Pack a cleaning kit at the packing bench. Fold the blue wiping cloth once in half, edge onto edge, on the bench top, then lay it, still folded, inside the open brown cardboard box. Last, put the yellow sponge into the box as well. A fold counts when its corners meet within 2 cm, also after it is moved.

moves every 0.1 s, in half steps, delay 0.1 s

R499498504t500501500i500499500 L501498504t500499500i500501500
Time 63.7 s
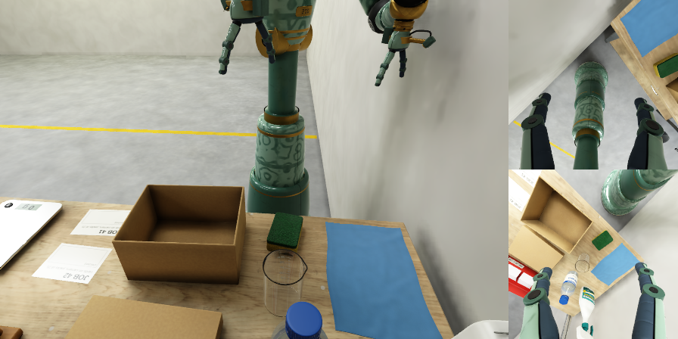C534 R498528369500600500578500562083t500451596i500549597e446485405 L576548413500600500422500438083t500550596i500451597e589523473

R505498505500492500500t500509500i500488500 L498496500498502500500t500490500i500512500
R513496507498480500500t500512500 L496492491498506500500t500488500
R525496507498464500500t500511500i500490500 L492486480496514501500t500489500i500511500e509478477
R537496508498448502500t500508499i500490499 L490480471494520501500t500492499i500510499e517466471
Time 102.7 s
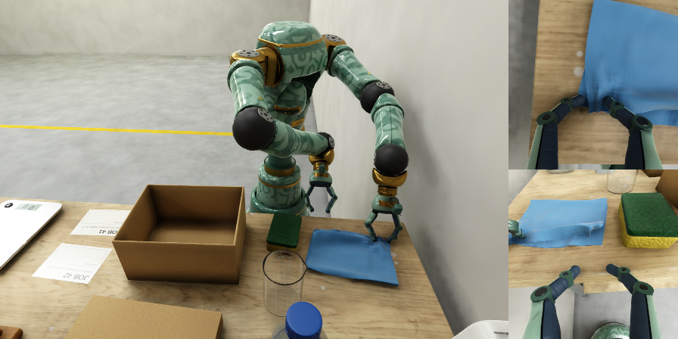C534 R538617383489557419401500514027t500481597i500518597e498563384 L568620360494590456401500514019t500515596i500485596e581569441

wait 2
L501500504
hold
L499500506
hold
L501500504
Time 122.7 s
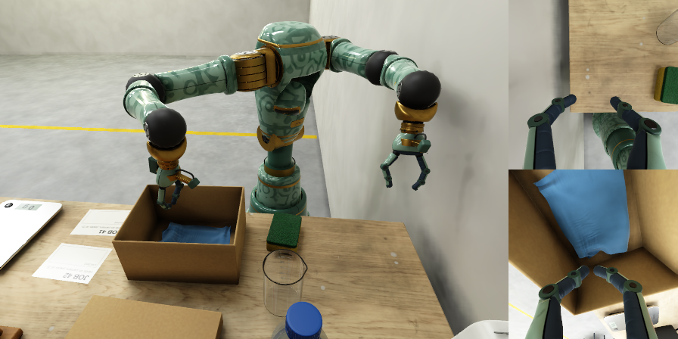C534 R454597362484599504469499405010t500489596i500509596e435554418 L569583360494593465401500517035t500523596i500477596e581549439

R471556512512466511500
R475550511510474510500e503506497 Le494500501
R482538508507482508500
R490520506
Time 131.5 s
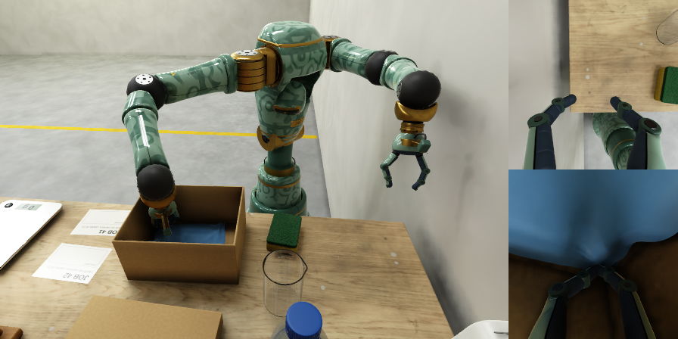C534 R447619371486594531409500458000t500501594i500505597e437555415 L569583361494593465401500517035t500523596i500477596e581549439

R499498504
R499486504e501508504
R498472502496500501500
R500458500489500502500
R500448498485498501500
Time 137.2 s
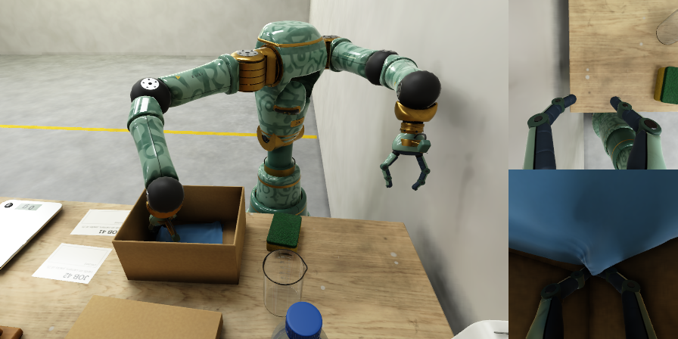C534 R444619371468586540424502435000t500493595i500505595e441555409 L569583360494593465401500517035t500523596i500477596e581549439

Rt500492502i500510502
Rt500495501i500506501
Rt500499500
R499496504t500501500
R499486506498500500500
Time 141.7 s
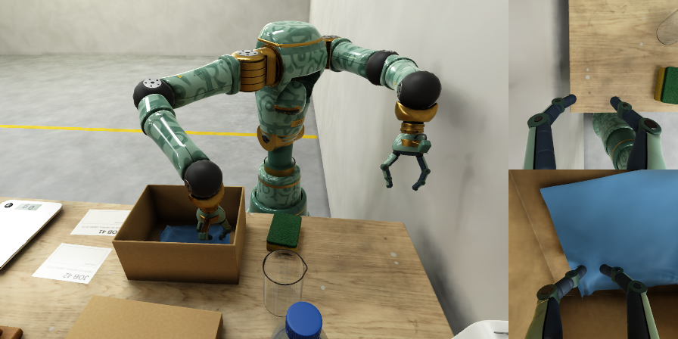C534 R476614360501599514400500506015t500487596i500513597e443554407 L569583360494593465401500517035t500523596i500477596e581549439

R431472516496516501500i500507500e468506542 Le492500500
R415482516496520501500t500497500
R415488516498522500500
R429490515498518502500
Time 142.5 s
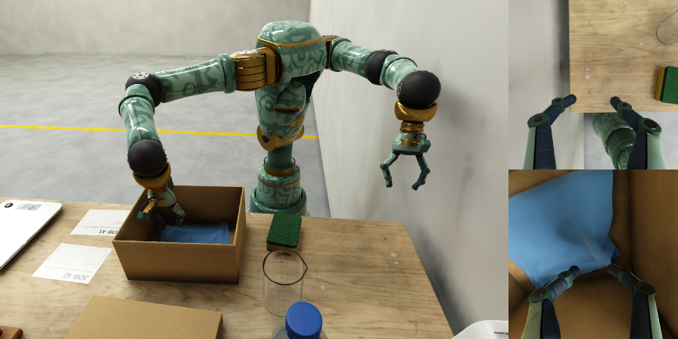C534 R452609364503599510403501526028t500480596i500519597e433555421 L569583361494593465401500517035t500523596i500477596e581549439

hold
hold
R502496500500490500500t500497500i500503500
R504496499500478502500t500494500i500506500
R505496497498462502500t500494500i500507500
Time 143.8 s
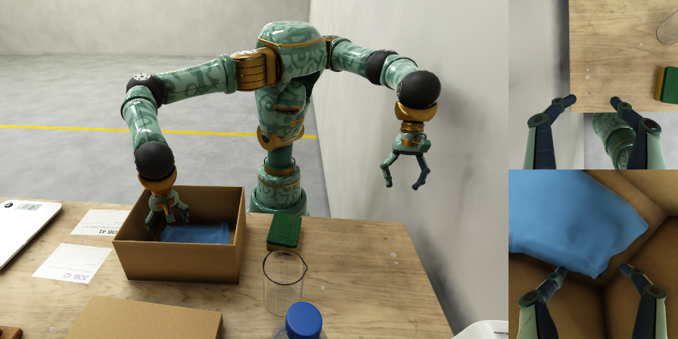C534 R453609360494600507419499441059t500464597i500535597e435555417 L569583360494593465401500517035t500523596i500477596e581549439

R490504500500436502500
R487504501500436502500
R485506503500436502500
R483508502500436502500e499504506
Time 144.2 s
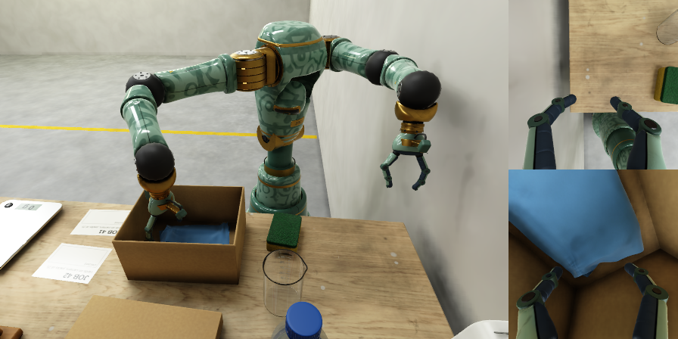C534 R451610360490599503455499411065t500462597i500538597e435554418 L569583360494593465401500517035t500523596i500477596e581549439

R483508502499438504500e499504506
R485508503501442504500e501506504
R487512501501446504500
R489518502501460504500
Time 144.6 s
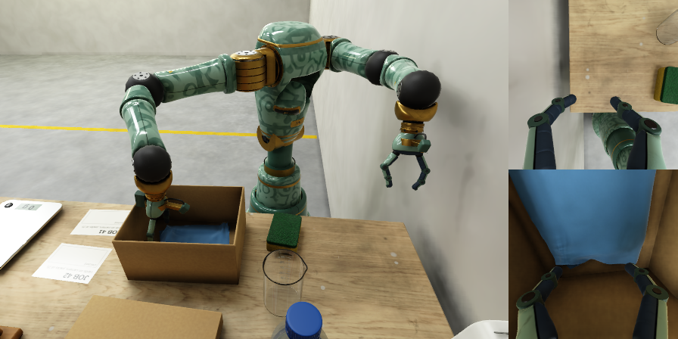C534 R447612359488599499498499400066t500462597i500538597e434555419 L569583361494593465401500517035t500523596i500477596e581549439

R493522503500476502500
R497526503500490500500
R499524504
R499514504
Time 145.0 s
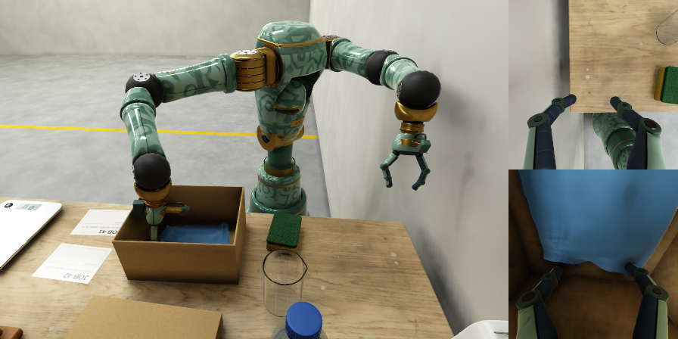C534 R446618359487599497513499401066t500462597i500538597e435555418 L569583360494593465401500517035t500523596i500477596e581549439

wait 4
R502500502
hold
Rt500495500i500506500
Rt500487499i500513499
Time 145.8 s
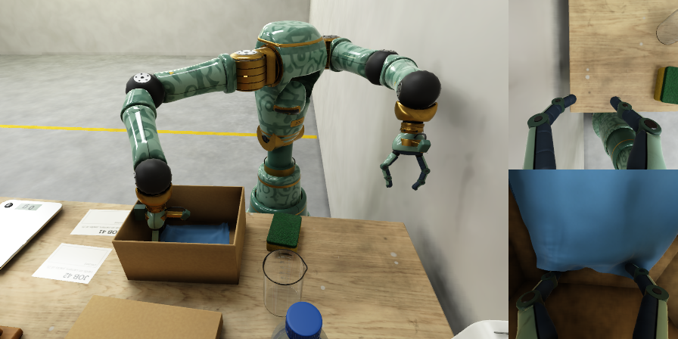C534 R446619359487599497513499401066t500462596i500538597e435555418 L569583361494593465401500517035t500523596i500477596e581549439

Rt500485498i500514498
Rt500490498i500511498
Rt500497499i500504499
Rt500502501i500498501
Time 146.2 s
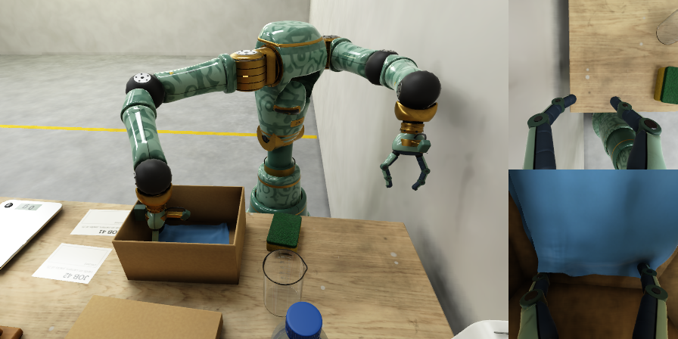C534 R446619359487599497513499401083t500447595i500554595e435555418 L569583360494593465401500517035t500523596i500477596e581549439

R499496504t500503502i500495502
R499480504t500503501
R501462504500504500500
R507454504500520500500
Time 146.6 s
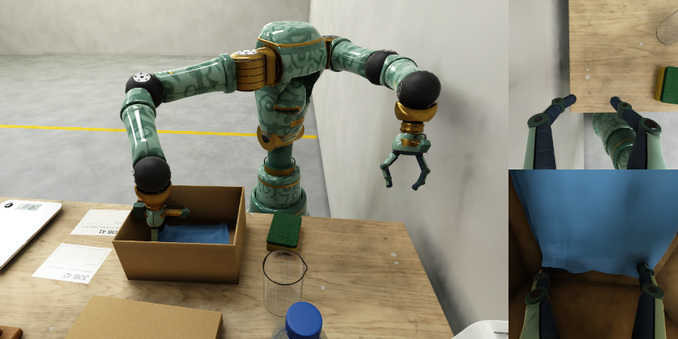C534 R446616359487599498512499401083t500450596i500550597e434554419 L569583360494593465401500517035t500523596i500477596e581549439

R513452505498538498500
R517454506499550496500
R517458508499556496500
R517462508501556496500e506502493
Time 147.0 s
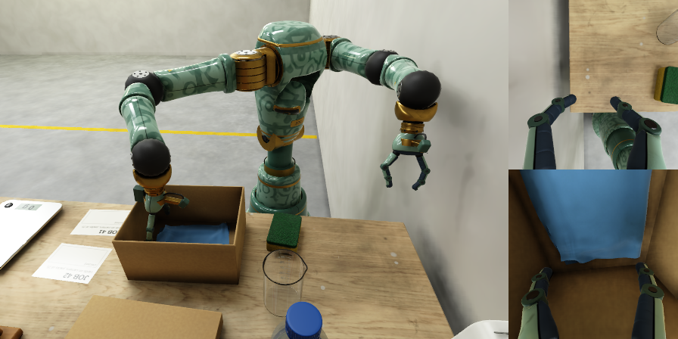C534 R449607360489599501479499402083t500451596i500550597e434554419 L569583360494593465401500517035t500523596i500477596e581549439

R517464508500552498500e506504493
R515470505500540498500e506504491
R511480504500528500500
R505490505500514500500
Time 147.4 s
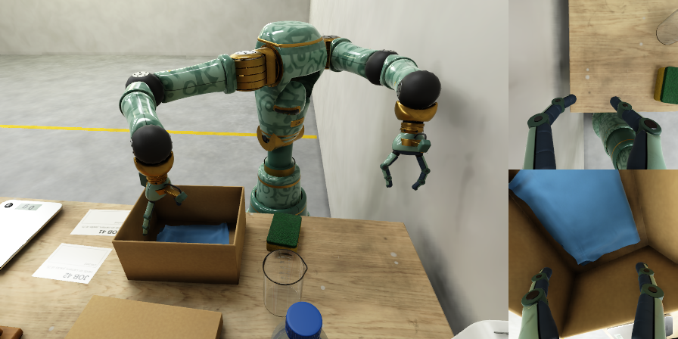C534 R452601361491599505450500413083t500451596i500550597e434554419 L569583360494593465401500517035t500523596i500477596e581549439

hold
hold
R500498502500500500500
hold
hold
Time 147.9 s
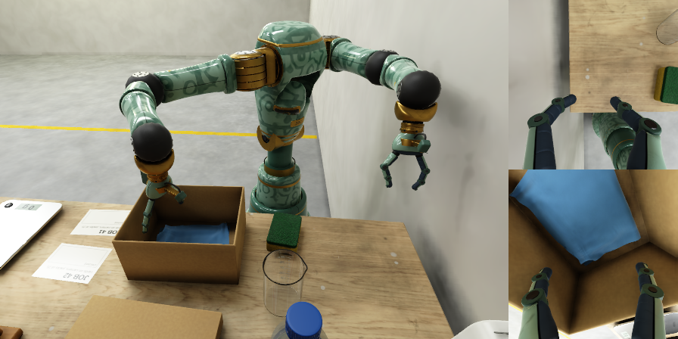C534 R452601361491599505448500414083t500451596i500550597e434554419 L569583360494593465401500517035t500523596i500477596e581549439

R501490504500510500500t500503500i500496500
R501482504500522500500t500510503i500485504
R502472502502538500500t500503500i500497499
R502466502502552500500t500512503i500483503
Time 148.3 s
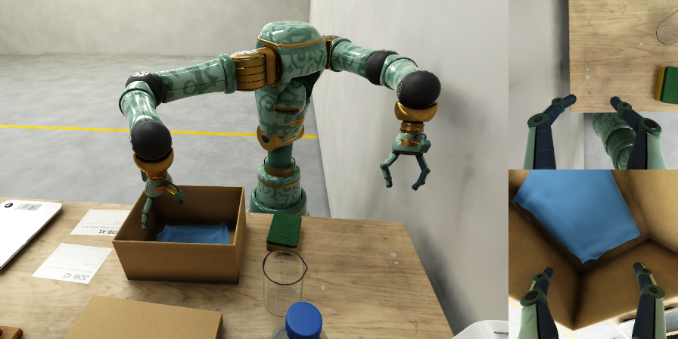C534 R452598361491599507439500420075t500456598i500542599e435554418 L569583360494593465401500517035t500523596i500477596e581549439

R499466504502560502500t500497499i500504498
R495472505500562502500i500506498
R492478507500564500500
R490482506502564500500e501504496
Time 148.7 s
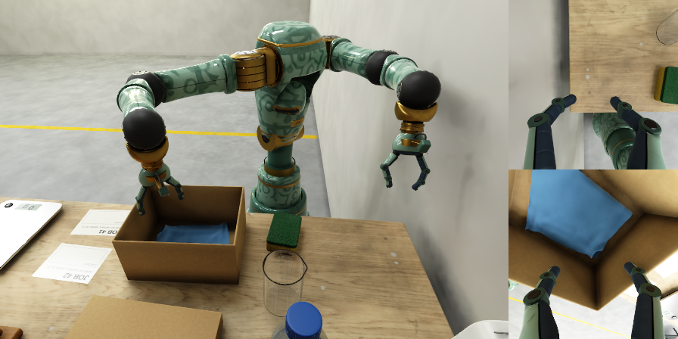C534 R451592361494599510411500454076t500455597i500542598e435553418 L569583360494593465401500517035t500523596i500477596e581549439

R490484506502562500500e501504494
R493486505502556500500e503502497
R493488505502544500500e503498497
R495492505502530500500e503500497
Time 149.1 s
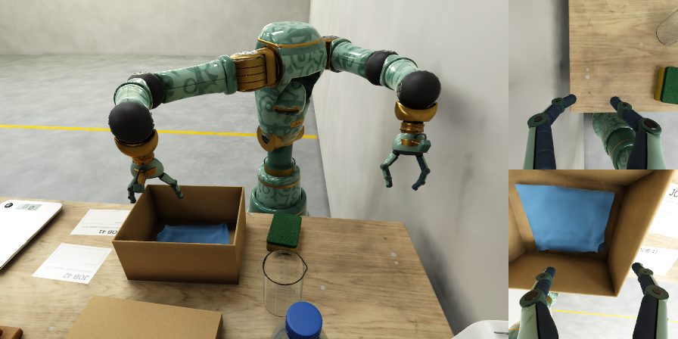C534 R449589362500599514400500495081t500454597i500546597e435554418 L569583360494593465401500517035t500523596i500477596e581549439

R499494504500516500500e501500496
hold
hold
R499500504
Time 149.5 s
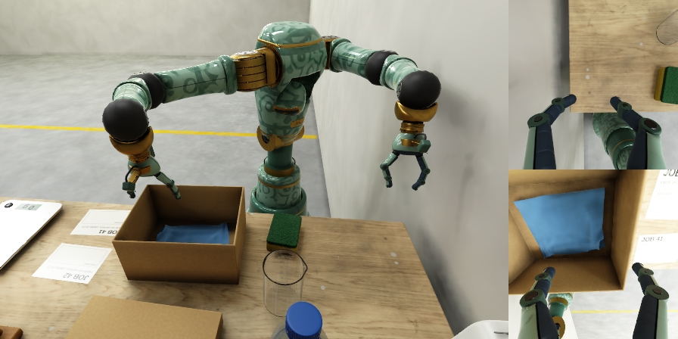C534 R449589362501599514400500506081t500454597i500546597e435554418 L569583360494593465401500517035t500523596i500477596e581549439

Rt500504500i500495500
R499498504500498500500t500505500
R501498504500496500500i500495500
R502498502500492502500t500503500i500495500
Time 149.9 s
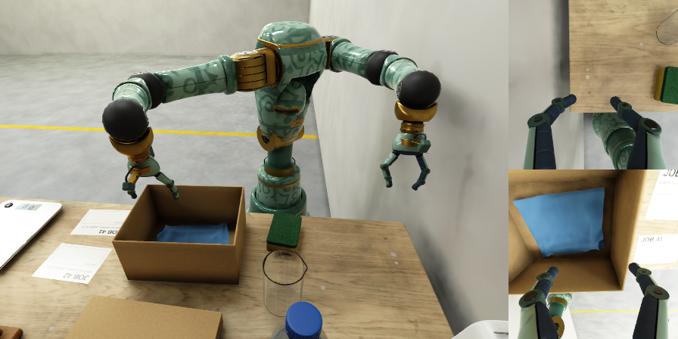C534 R449589362501599514400500504072t500458597i500541597e435554418 L569583360494593465401500517035t500523596i500477596e581549439

R502500502502488502500t500502500i500495500
R503500505502486502500t500502500i500495500
R503502505502484502500t500502500i500495500
R503502505500480502500t500503500i500495500
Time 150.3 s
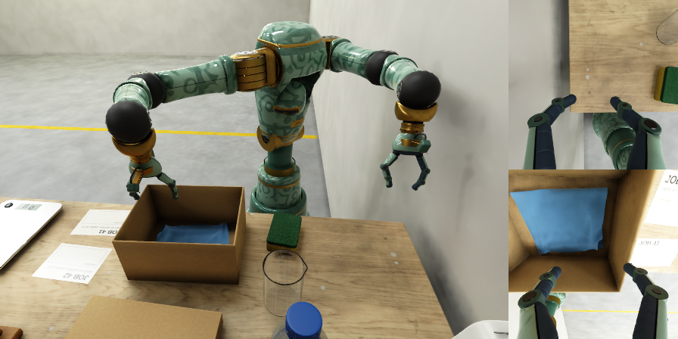C534 R449589362498599515400498494063t500461597i500535597e435554417 L569583360494593465401500517035t500523596i500477596e581549439

R503504505502476502500t500503499i500495500
R503504507501474504500t500503499i500495500
R505506507503474505500t500503500i500495500
R505506505503472503500t500503500i500495500
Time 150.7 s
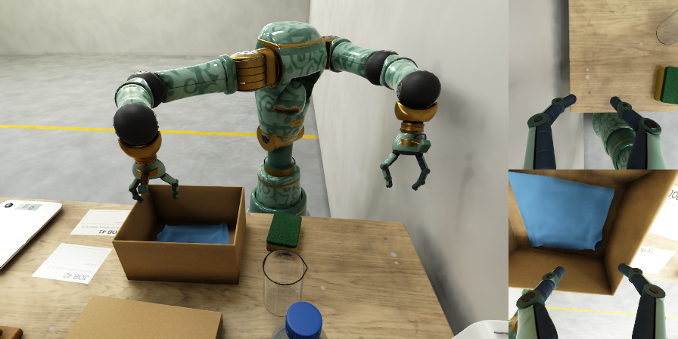C534 R450591363492599515403496476054t500465596i500530597e435553417 L569583360494593465401500517035t500523596i500477596e581549439

R505508505503470503500t500504500i500495500
R503508505503470505500t500504500i500495500
R503508507505470505500t500504500i500495500
R505510507505470503500t500504500i500495500
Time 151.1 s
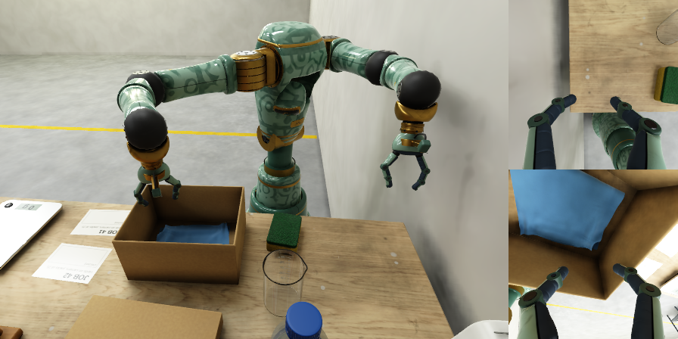C534 R450593363486598516411495455044t500469596i500524597e436553416 L569583360494593465401500517035t500523596i500477596e581549439

R505512507507468504500i500495500
R503514505507468504500t500504500i500495500
R503514505507470504500t500505500i500495500
R505514505507472504500t500505500i500495500
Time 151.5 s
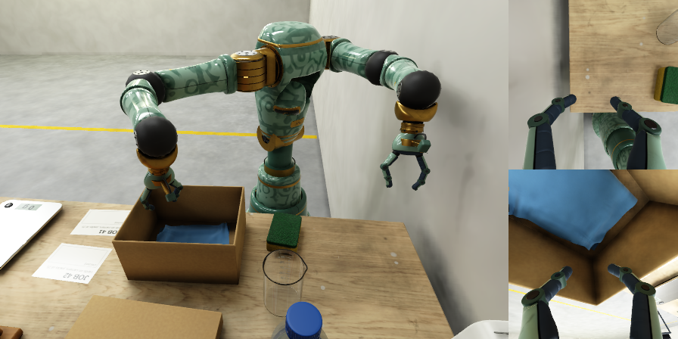C534 R451596364480596518424496436034t500474596i500519597e436553415 L569583360494593465401500517035t500523596i500477596e581549439

R505516505507472504500t500505500i500495500
R503518507507472504500t500505500i500495500
R503518507506474501500t500505500i500495500
R503520505506478501500t500505500i500495500
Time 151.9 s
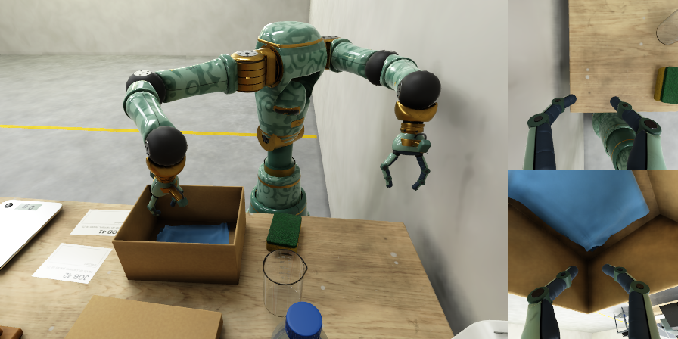C534 R452600364474595518438498421022t500480596i500513597e437552414 L569583360494593465401500517035t500523596i500477596e581549439

R503522505506480501500t500505500i500495500
R501530506504488501500t500505500i500495500
R498536510t500505500i500495500e503510495 Le492500498
R494540511t500505500i500495500
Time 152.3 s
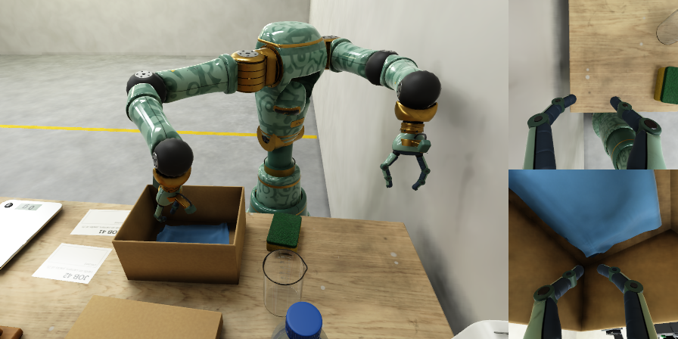C534 R452607365471594519446500416011t500486596i500508597e437553414 L569583360494593465401500517035t500523596i500477596e581549439

R492538510t500505500i500495500
R492536510t500505500i500495500
R489532512t500505500
R487524514t500505500
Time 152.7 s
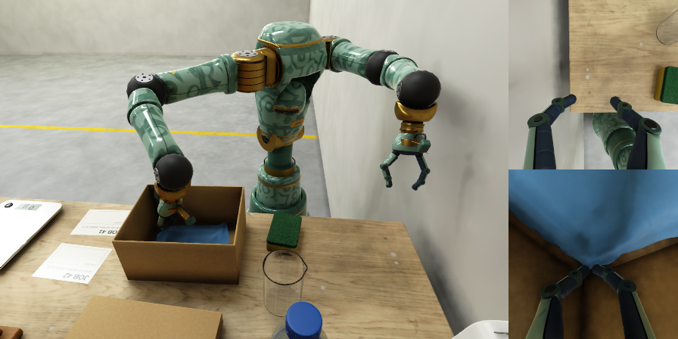C534 R450615367472594519446500416000t500492596i500503597e437554414 L569583360494593465401500517035t500523596i500477596e581549439

R487516514t500505500
R489508514t500505500i500495500
R489506512t500506499i500494499
R487504512t500507499
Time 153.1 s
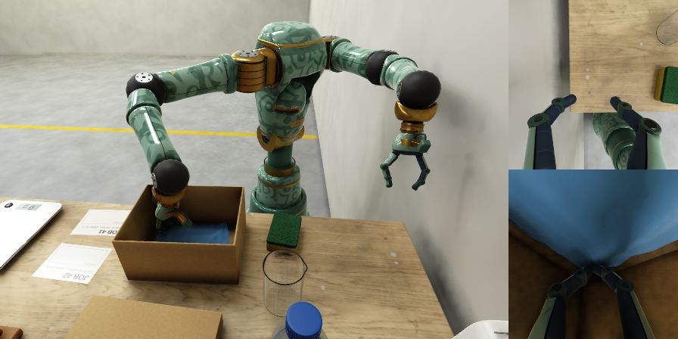C534 R447618369472594518446500416000t500495598i500503599e436554416 L569583360494593465401500517035t500523596i500477596e581549439

R487502512t500504498i500493497
R487500512t500518488i500472479
R487500512t500529474i500462455
R492500510t500533462i500463435
